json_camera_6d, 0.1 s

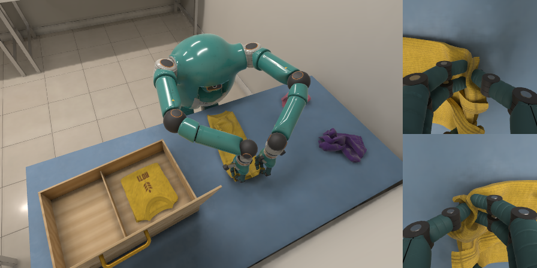R 162 193 1066, -6 58 81, -33 -78 53, 0, tips 0 -7 143, 12 8 145, -12 9 145. L 281 167 1090, -6 58 81, 31 78 -54, 1, tips 0 9 143, 12 -9 145, -12 -9 145. Base. Camera 1030, 5 -57 -82
{"right": {"position": [0.162, 0.193, 1.066], "rotation": [-0.943, 0.231, -0.240, -0.327, -0.779, 0.535], "gripper": 0.000, "thumb": [0.000, -0.007, 0.143], "index": [0.012, 0.008, 0.145], "middle": [-0.012, 0.009, 0.145]}, "left": {"position": [0.281, 0.167, 1.090], "rotation": [0.950, -0.217, 0.225, 0.307, 0.783, -0.540], "gripper": 0.001, "thumb": [0.000, 0.009, 0.143], "index": [0.012, -0.009, 0.145], "middle": [-0.012, -0.009, 0.145]}, "base": [0.000, 0.000, 0.000]}

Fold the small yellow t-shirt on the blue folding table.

{"right": {"position": [0.159, 0.172, 1.055], "rotation": [-0.943, 0.231, -0.240, -0.328, -0.763, 0.557], "gripper": 0.000, "thumb": [0.000, 0.015, 0.130], "index": [0.012, -0.009, 0.136], "middle": [-0.012, -0.010, 0.135]}, "left": {"position": [0.279, 0.146, 1.079], "rotation": [0.951, -0.215, 0.224, 0.306, 0.767, -0.564], "gripper": 0.000, "thumb": [0.000, -0.013, 0.129], "index": [0.012, 0.009, 0.136], "middle": [-0.012, 0.009, 0.136]}, "base": [0.000, 0.000, 0.000]}
